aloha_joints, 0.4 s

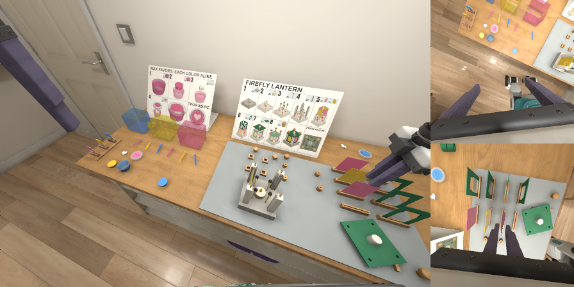R joints 116 90 -116 99 -90 89 -58, 371 -520 133, 0 0 -100, -93 37 0, 18. L joints 156 57 -118 108 -49 108 -121, 331 290 403, 0 0 -100, 18 -98 0, 128. Torso joints 371. Base. Camera 151 -3 542, 70 -3 -72, -4 -100 0
[2.718, 0.996, -2.064, 1.887, -0.861, 1.881, -2.107, 1.00, 2.017, 1.565, -2.031, 1.735, -1.570, 1.557, -1.021, 0.14, 0.371, 0.000, 0.000, 0.000]

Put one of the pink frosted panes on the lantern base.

[2.718, 0.996, -2.064, 1.888, -0.861, 1.881, -2.107, 1.00, 1.978, 1.563, -2.050, 1.730, -1.579, 1.499, -1.013, 0.14, 0.371, 0.000, 0.000, 0.000]
